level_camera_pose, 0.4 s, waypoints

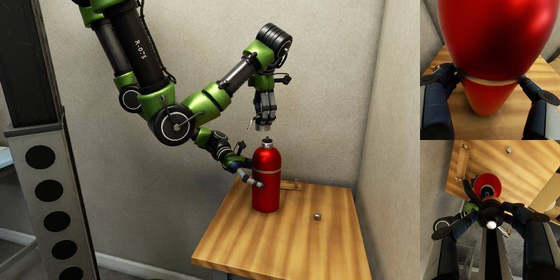R 156 230 844, 1 100 -1, 19 -2 -98, 37, tips 0 -27 145, 12 28 147, -12 28 146. L 167 442 854, 84 34 -41, -44 0 -90, 89, tips 0 52 145, 12 -54 147, -12 -54 147. Base. Camera 1333, -1 33 94, 100 4 0
R539557461501600499519498402037t500500500i500500500m500500500 L542611463584534459456500410089t500500500i500500500m500500500 B500500500

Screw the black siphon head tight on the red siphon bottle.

R539557463500600499520499402023t500518494i500484496m500485496 L542611463584534459456500410074t500482499i500516500m500516500
